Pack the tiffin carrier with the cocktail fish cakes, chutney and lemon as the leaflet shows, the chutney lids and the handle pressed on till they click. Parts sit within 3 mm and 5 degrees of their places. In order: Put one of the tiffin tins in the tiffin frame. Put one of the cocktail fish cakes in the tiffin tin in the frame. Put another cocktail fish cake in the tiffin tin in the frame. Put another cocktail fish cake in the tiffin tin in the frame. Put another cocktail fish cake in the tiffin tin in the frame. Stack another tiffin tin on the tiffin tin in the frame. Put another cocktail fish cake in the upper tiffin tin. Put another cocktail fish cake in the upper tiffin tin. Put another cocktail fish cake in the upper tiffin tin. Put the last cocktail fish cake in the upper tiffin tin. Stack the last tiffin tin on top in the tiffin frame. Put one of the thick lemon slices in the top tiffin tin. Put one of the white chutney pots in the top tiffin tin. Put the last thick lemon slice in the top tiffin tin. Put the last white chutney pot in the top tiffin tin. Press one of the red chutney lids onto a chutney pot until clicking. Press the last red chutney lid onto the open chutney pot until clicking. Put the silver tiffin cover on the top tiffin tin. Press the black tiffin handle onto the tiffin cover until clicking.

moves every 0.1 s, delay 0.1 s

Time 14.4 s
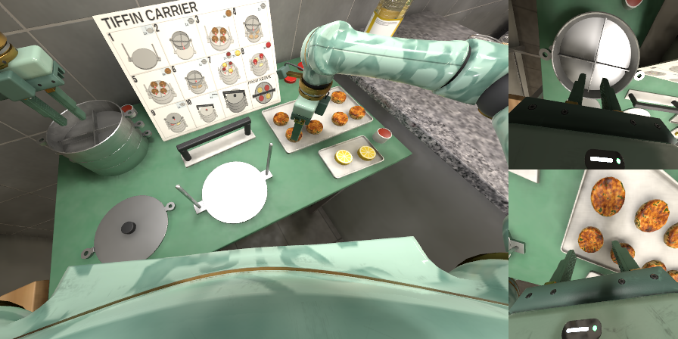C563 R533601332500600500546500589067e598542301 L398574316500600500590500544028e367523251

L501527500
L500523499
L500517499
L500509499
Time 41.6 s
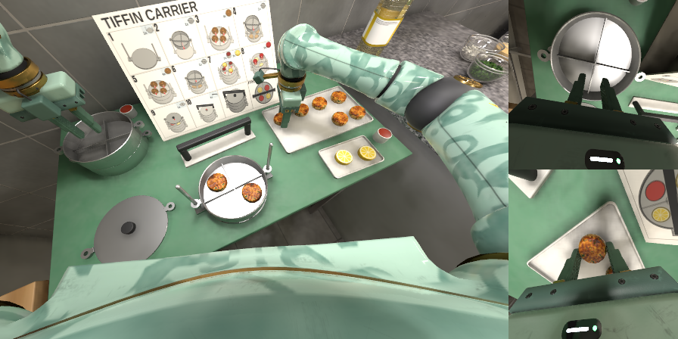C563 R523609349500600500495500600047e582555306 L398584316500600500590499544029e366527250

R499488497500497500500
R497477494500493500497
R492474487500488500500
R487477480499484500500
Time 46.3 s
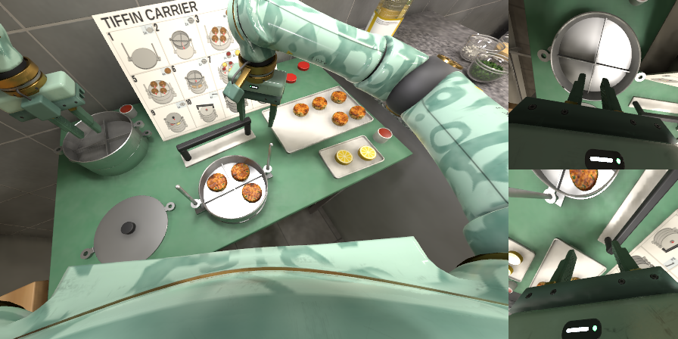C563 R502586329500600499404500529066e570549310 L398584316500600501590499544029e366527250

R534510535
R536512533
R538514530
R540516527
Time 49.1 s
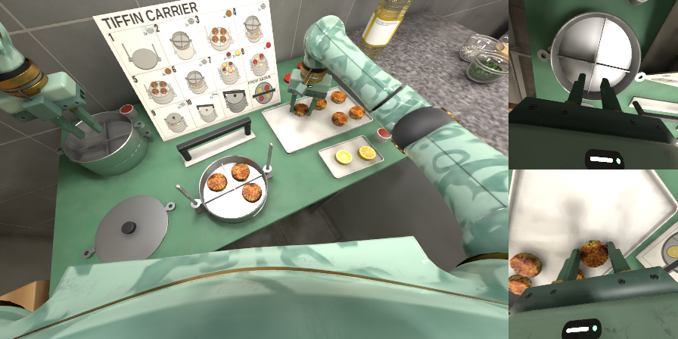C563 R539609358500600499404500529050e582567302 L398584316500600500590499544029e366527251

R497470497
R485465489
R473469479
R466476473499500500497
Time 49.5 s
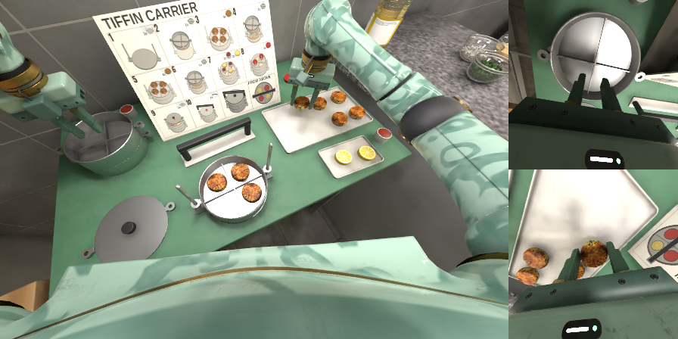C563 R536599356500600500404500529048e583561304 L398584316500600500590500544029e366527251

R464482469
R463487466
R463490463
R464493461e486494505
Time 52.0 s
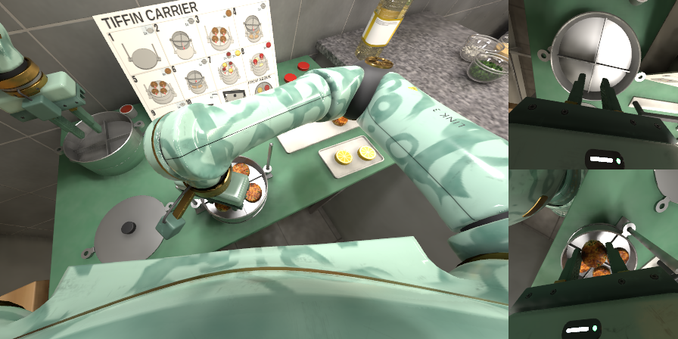C563 R482595274500600499404501529045e545549309 L398584316500600501590499544029e366527251

R500523500
R500522500e503523494
R501516499
R501509499500500500514
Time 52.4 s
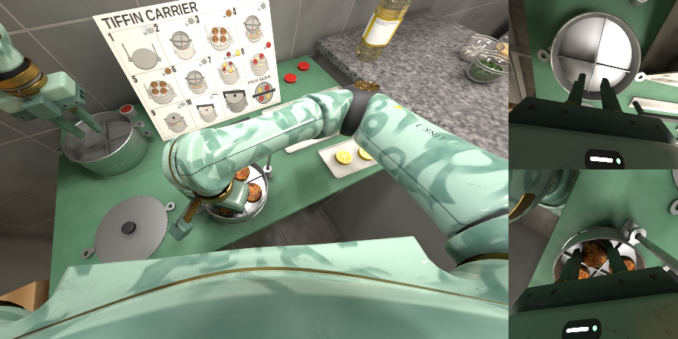C563 R482606274501600499404501529045e546558307 L398584316500600500590499544029e366527251

hold
hold
R500500500
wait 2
R500487500 L500509500
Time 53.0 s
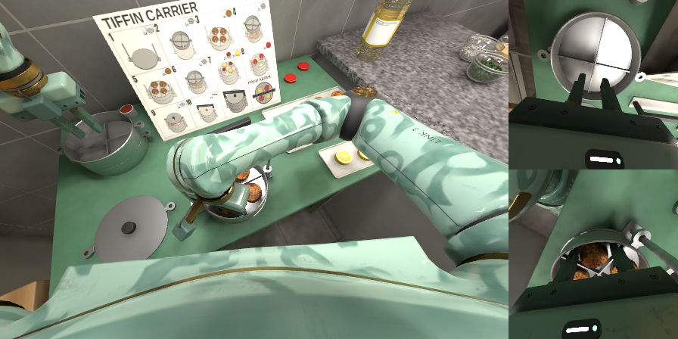C563 R483607274501600499404501529059e547560307 L398584316500600500590499544029e366527251

R500472500 L500519500
R500461499 L501523500
R501455499e495461507 L501523500
R501452499e497460505 L500519499
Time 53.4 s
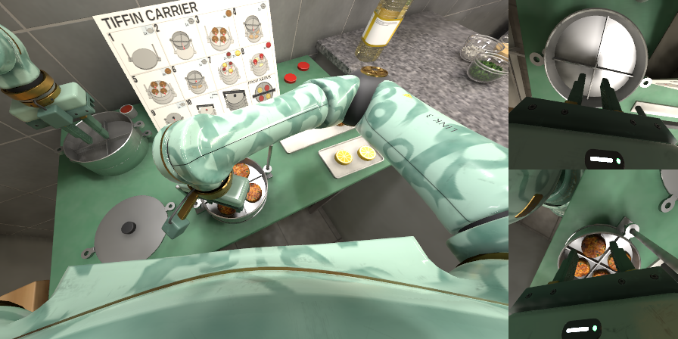C563 R483596274501600499404501529059e546550309 L398591316500600500590500544029e366529251

R500452500500500500500e497457502 L500514499500500500471
R500454499e499459500 L500508499
R501461499e499466498
R501478499
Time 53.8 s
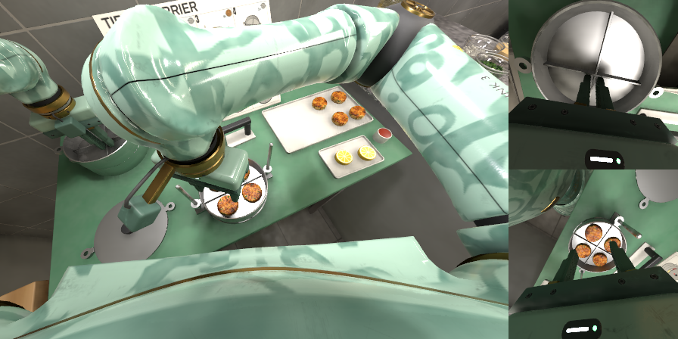C563 R483575274500600499404500529059e545532310 L398598316500600500590500544002e367531252

R500493500
hold
hold
hold
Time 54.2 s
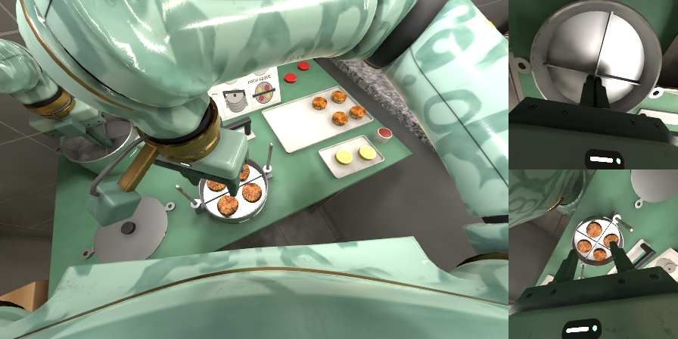C563 R483569274500600499404501529059e545527310 L398597316500600500590500544003e366531252

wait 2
R507491508500500500508 L500486500
R515483518 L501470500
R524487528 L506458501
R530496536501500500500 L513454502
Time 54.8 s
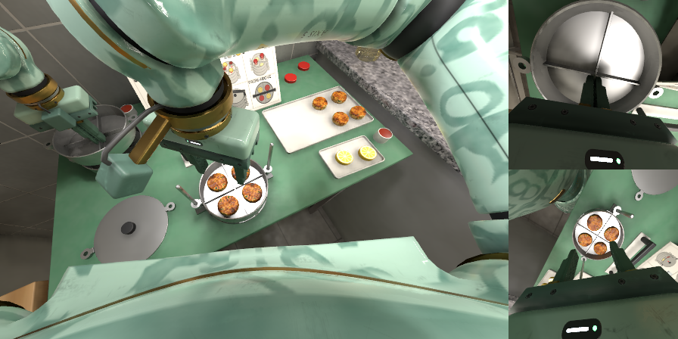C563 R487565280500600499404501529059e550524310 L399589316501600500590499544003e367529251

R533503540e542515502 L524458504500499500500
R533507541 L534465504
R533510540 L542472503
R532511539 L546478502
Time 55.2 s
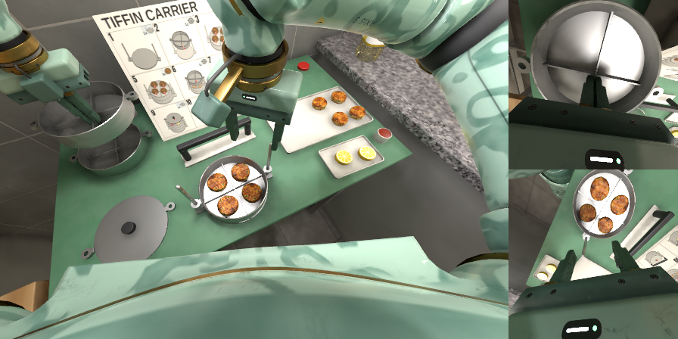C563 R501567298500600499404500529067e568530311 L410573317500600500589500545003e369522256

R532513539 L548483499501500500500
R532514540e531514492 L549487497
R532515539 L549491494
R531516539 L549494491500499500500
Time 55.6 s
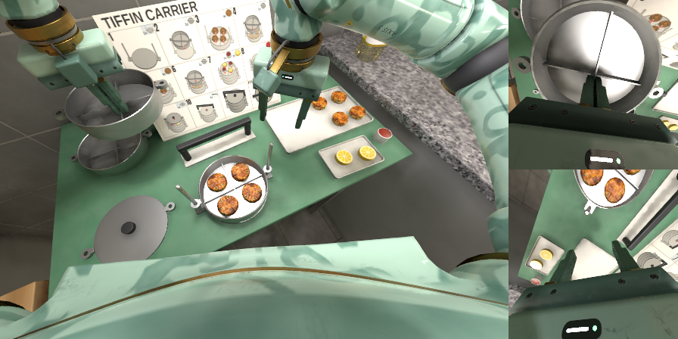C563 R515573315500600499404500529067e583537308 L432567317500600500589500545003e377514266

R531516539 L549496488
R531517539 L548498485
R531518539 L547500482
R531518539 L546502480
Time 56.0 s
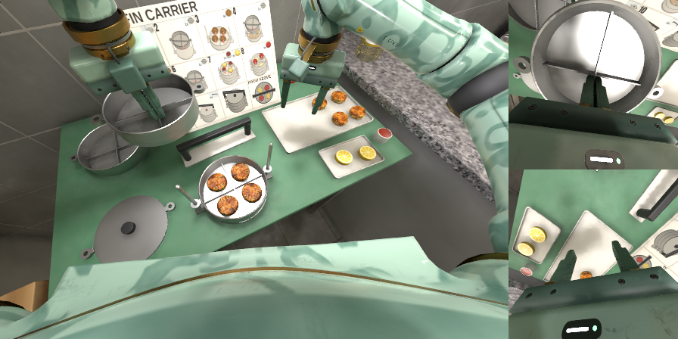C563 R527579331500600499404500529067e591545304 L450566312499600500589501546003e388507276

R530519538e501523494 L545503478
R530520538e496524496 L544505476
R529521538 L541509474500499499500
R529522537 L537512475
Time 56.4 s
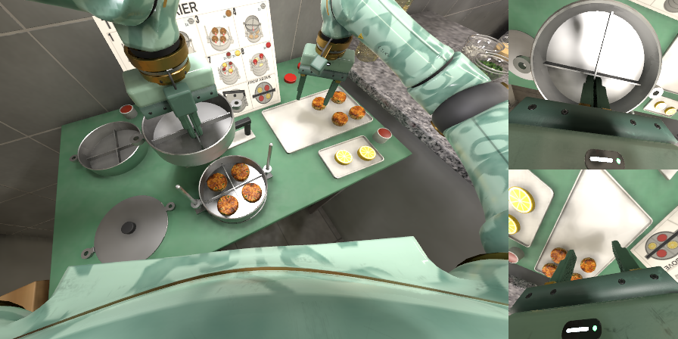C563 R543589350500600498404500529067e592554302 L473569301499600500589501546003e401502284

R528523536 L528513480
R527524534 L518512486
R520523526 L508507492
R512519517 L502502497
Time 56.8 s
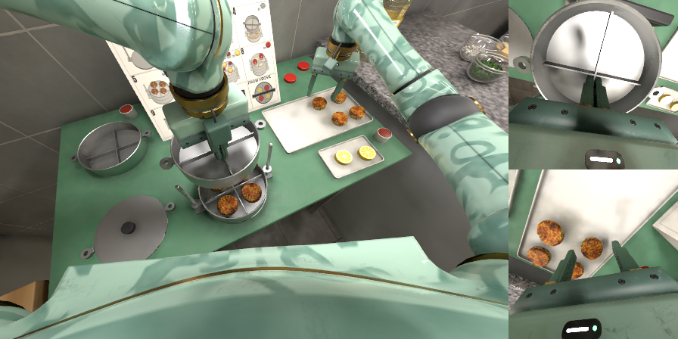C563 R555599365500600498404500529067e586561302 L483575293499600500588501547003e413501289

R505511508
hold
hold
hold
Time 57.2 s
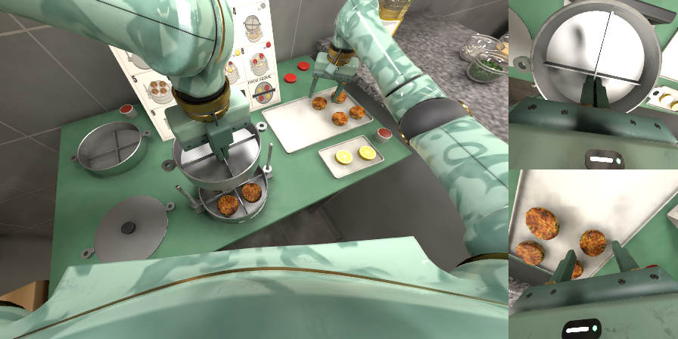C563 R557604368500600499404500529067e583563303 L483575293500600500588500547003e413502290

hold
hold
L506499488
L512499477
L512499477501500500500
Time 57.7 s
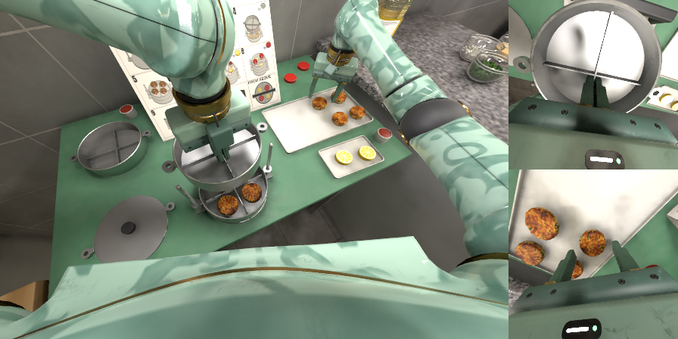C563 R557604368500600499404500529067e584563303 L485575291500600500588500547003e415501290

L509499484
R500499500 L504500492
L501502497
L500504499
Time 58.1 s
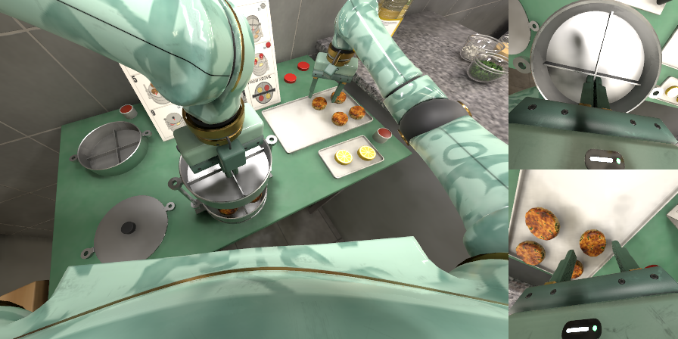C563 R557604368500600499404500529067e583563303 L488576284500600501588500547003e419499290

L500505499
L500508499
L500513500
L500519500
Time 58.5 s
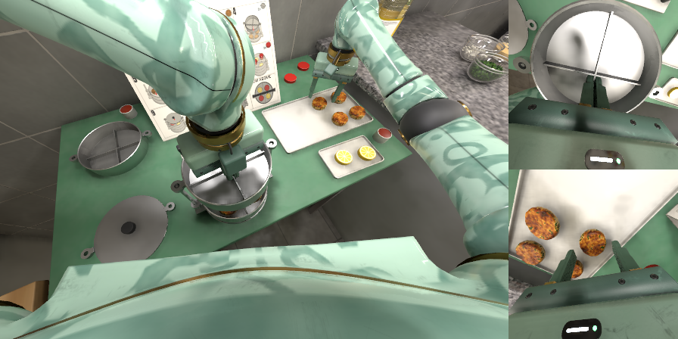C563 R557604368500600499404500529067e583563303 L488579284500600501588500547003e420500291

L500523499
L500524499
L500523499
L499517499
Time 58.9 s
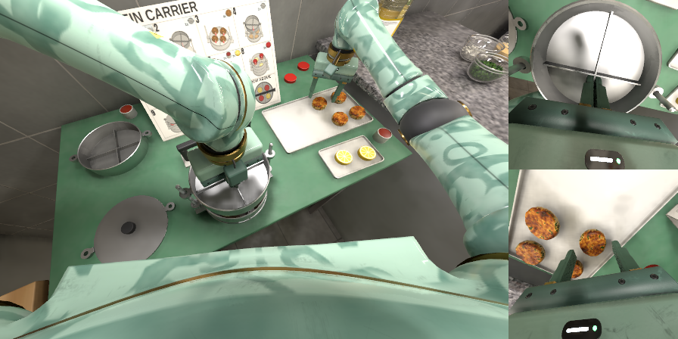C563 R557604368500600499404500529067e583563303 L488589284500600500588500547003e422507295

L499510499e501510503
L500505500e500509503
L500504500500500500523e503505501
L500502499e503500500
